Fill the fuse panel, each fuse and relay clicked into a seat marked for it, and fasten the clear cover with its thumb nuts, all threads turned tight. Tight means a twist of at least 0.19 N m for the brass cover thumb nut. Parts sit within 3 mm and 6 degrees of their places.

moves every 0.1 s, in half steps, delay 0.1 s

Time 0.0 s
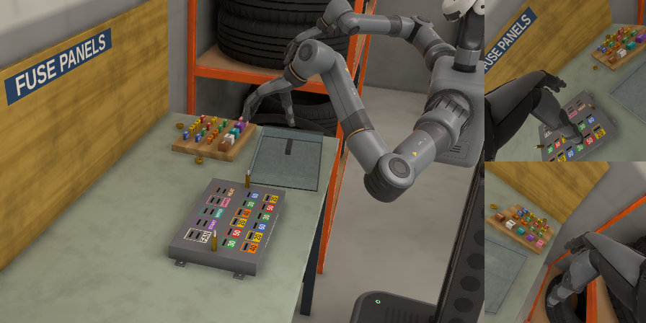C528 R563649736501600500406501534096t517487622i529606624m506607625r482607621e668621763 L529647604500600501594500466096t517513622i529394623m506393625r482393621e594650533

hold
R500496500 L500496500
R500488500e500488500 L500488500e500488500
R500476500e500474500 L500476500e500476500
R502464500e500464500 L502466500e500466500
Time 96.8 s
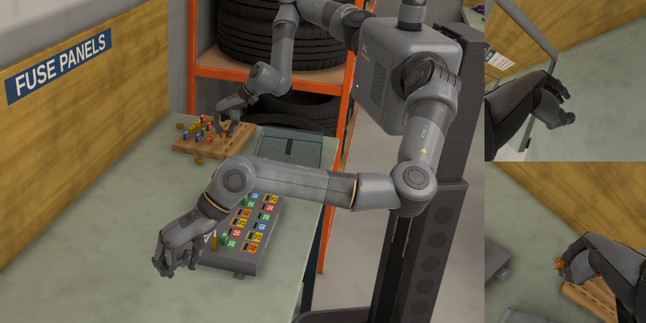C528 R499682648501600501404501527003t516538623i524558624m506557624r487542557e547593719 L480674477500600500594500535031t517476624i526430625m506430624r487460567e593636494

R518494391500498498500
R518494391500496498500
R516494392e441522413
R516494392e447518402
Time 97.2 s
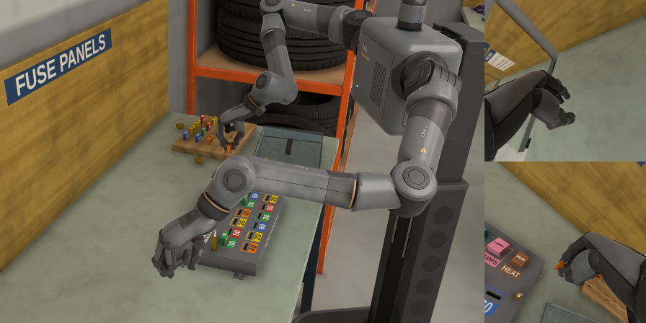C528 R503680623502600501403501525003t516538623i524558624m506557624r487542557e532598702 L480674477500600500594500535031t517476624i526430625m506430624r487460567e593635494

R518492391500498500500e456516398
R518492391
R518494391498496500500
R518502393e485520399
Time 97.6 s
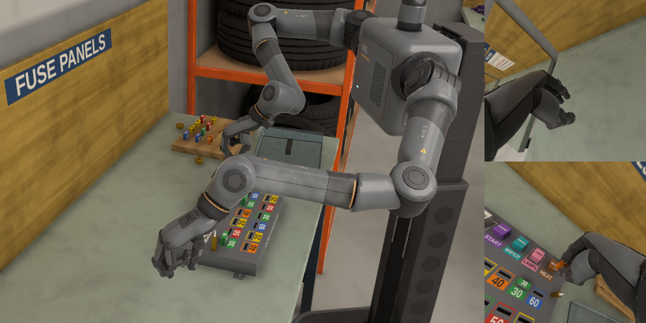C528 R507679600502600501403501524003t516538623i524558624m506557624r487542557e523602680 L480674477500600500594500535031t517476624i526430625m506430624r487460567e593636494

R515528410
R512554429500498500500
R507570460
R502568489498498500500
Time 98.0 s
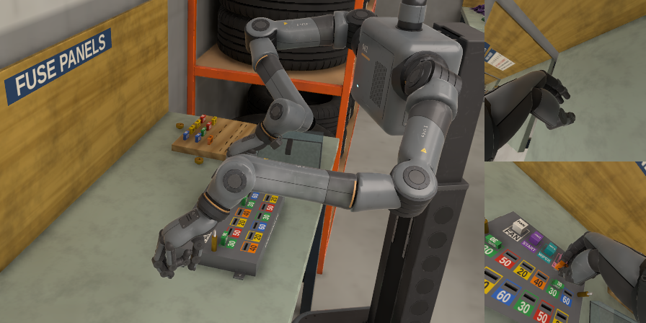C528 R511685579502600501403502523003t516538623i524558624m506557624r487542557e521609659 L480674477500600500594500535031t517476624i526430625m506430624r487460567e593635494

R498552502e504518497
R499532504498498500500e501508496
R500512502
hold
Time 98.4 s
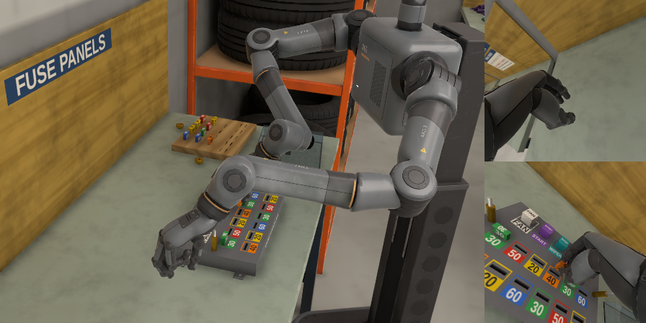C528 R511696578502600500402502521003t516538623i524558624m506557624r487542557e523614656 L480674477500600500594500535031t517476624i526430625m506430624r487460567e593636494

R500500500
hold
hold
hold
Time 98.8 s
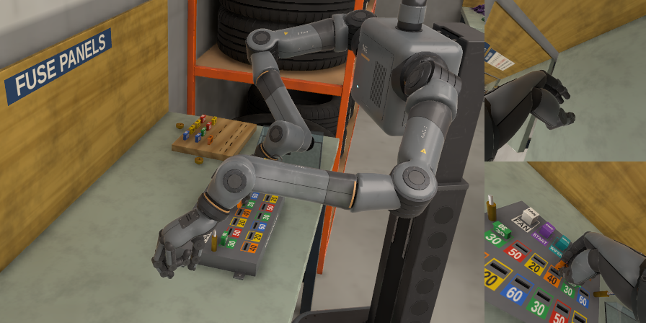C528 R511697578502600500402502521003t516538623i524558624m506557624r487542557e523615656 L480674477500600500594500535031t517476624i526430625m506430624r487460567e592636494

R500508500501498508500
R502518500502498514500
R502524500502498510500
R502526500
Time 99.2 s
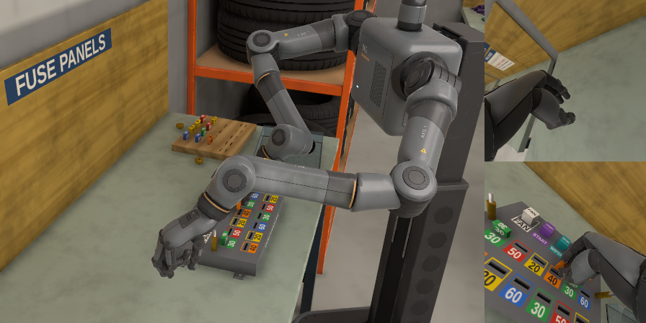C528 R511699578497600501402496520003t516538623i524558624m506557624r487542557e523616655 L480674477500600500594500535031t517476624i526430625m506430624r487460567e592636494

R500526502
R498528502
R498532502t507536480i498479490r500501499
R498530502
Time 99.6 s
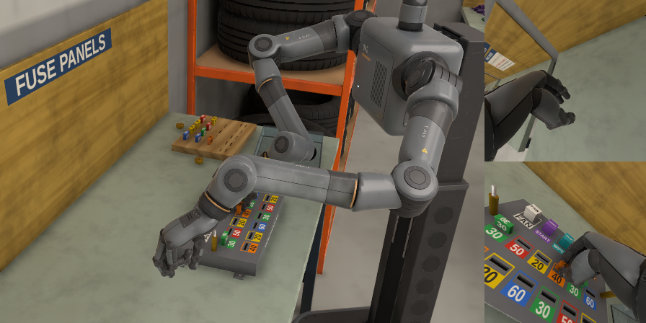C528 R512702577495600501402495520003t516538622i524558624m506557624r487542557e524619654 L481674477500600500594500535031t517476624i526430625m506430624r487460567e593636494

R498530502t507538479i498481491
hold
R496518503
R496508503
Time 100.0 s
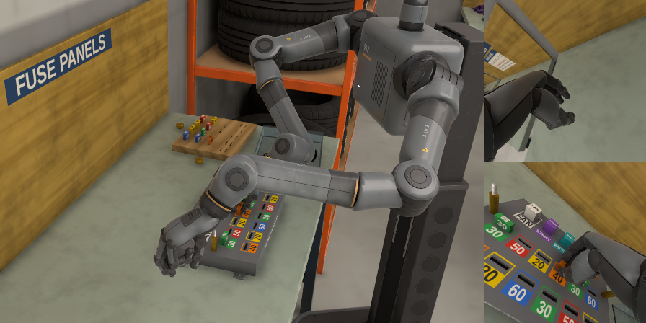C528 R512703577494600500402494520002t516538622i524558624m506557623r486543556e524619653 L481674477500600500594500535031t517476624i526430625m506430624r487460567e592636494

R496508503
hold
R498508502
Re500496498
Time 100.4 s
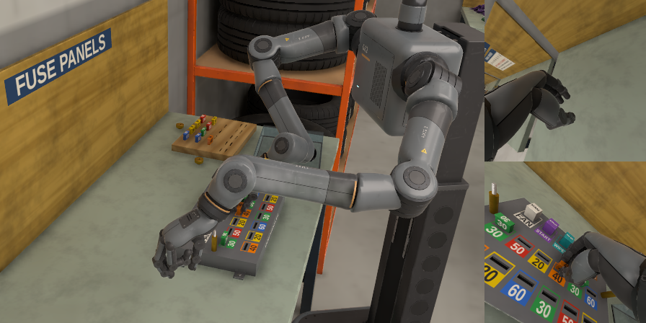C528 R512703577495600501402495519003t516538622i524558624m506557624r486543556e524619654 L481674477500600500594500535031t517476624i526430625m506430624r487460567e593636494

hold
hold
R498506502t504530486i499485494m500486493
Rt501511496i500495498m500495498
R498504502t500499500i500501500m500501500
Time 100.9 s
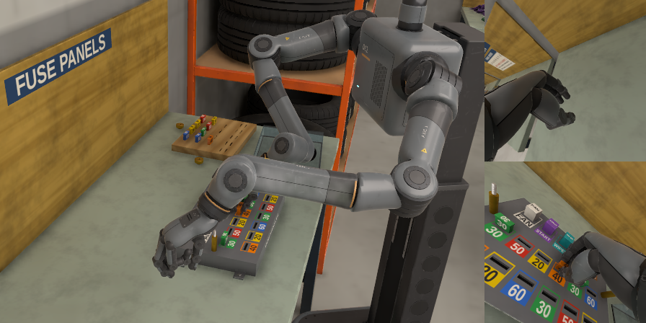C528 R512703577495600501402495520003t516538623i524558624m506557624r486543556e524618654 L481674477500600500594500535031t517476624i526430625m506430624r487460567e593636494

Rt500499500i500501500
R498502502t500499500i500502500m500502500
R498496502t500499500i500502500m500502500
R498478500t500494500i501506500m500506500r500499502
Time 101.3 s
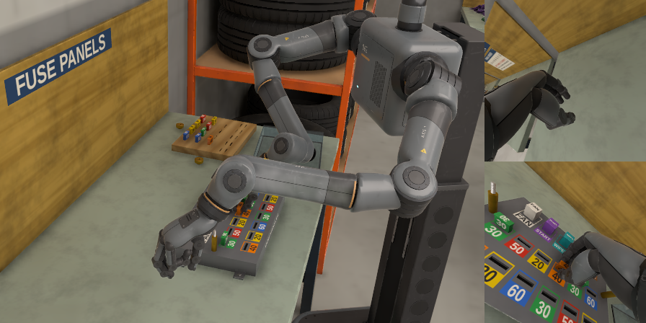C528 R512703578495600501402495520008t516535623i525560624m506559624r486543556e524618654 L480674477500600500594500535031t517476624i526430625m506430624r487460567e593636494

R498456502t500491500i501506500m500507500r500499505
R498430513t501492500r500499505e490460522
R495414529t500496500r500499505e488448539
R488430559500502500500r500499505e491448568
